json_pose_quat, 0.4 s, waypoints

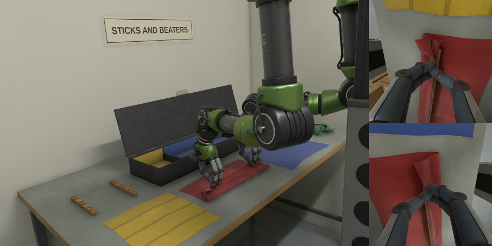R 361 -116 843, -25 0 -97, -97 0 25, 0, tips 0 -5 145, 12 4 147, -12 4 147. L 361 117 842, -26 0 -97, 97 0 -26, 0, tips 0 6 145, 12 -2 146, -12 -3 146. Base. Camera -289 822 1295, 72 -65 -24, -68 -73 -8
{"right": {"position": [0.361, -0.116, 0.843], "rotation": [0.089, 0.703, -0.700, -0.086], "gripper": 0.000, "thumb": [0.000, -0.005, 0.145], "index": [0.012, 0.004, 0.147], "middle": [-0.012, 0.004, 0.147]}, "left": {"position": [0.361, 0.117, 0.842], "rotation": [0.091, -0.701, -0.701, 0.092], "gripper": 0.000, "thumb": [0.000, 0.006, 0.145], "index": [0.012, -0.002, 0.146], "middle": [-0.012, -0.003, 0.146]}, "base": [0.000, 0.000, 0.000]}

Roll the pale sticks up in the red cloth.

{"right": {"position": [0.385, -0.116, 0.836], "rotation": [0.121, 0.698, -0.695, -0.117], "thumb": [0.000, 0.023, 0.127], "index": [0.012, -0.019, 0.134], "middle": [-0.012, -0.019, 0.134]}, "left": {"position": [0.384, 0.117, 0.835], "rotation": [0.119, -0.697, -0.697, 0.121], "thumb": [0.000, -0.022, 0.126], "index": [0.012, 0.019, 0.133], "middle": [-0.012, 0.018, 0.133]}}
